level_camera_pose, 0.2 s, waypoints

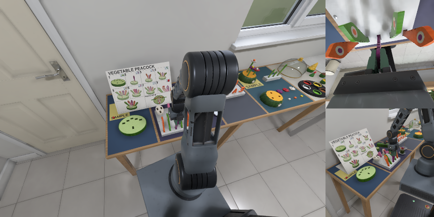R 85 628 401, 4 99 -14, 96 0 27, 7. Base. Head -24 52. Camera 1496, 0 78 62, 100 0 0
R521657350504599486596500527007 B500500500 E500500

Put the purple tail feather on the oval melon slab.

R521649350504599486596500527008 E501500
